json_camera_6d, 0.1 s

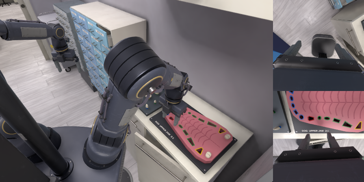R 154 127 719, 5 75 66, 66 47 -58, 54. L -385 -121 911, 4 75 66, 99 4 -11, 110. Base. Camera 1454, -4 -75 -66
{"right": {"position": [0.154, 0.127, 0.719], "rotation": [0.750, -0.462, 0.472, 0.659, 0.474, -0.584], "gripper": 0.054}, "left": {"position": [-0.385, -0.121, 0.911], "rotation": [0.108, -0.664, 0.740, 0.993, 0.042, -0.107], "gripper": 0.110}, "base": [0.000, 0.000, 0.000]}

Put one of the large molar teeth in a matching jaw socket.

{"right": {"position": [0.125, 0.093, 0.759], "rotation": [0.762, -0.456, 0.461, 0.647, 0.487, -0.587], "gripper": 0.054}, "left": {"position": [-0.385, -0.122, 0.912], "rotation": [0.108, -0.664, 0.739, 0.993, 0.041, -0.108], "gripper": 0.110}, "base": [0.000, 0.000, 0.000]}
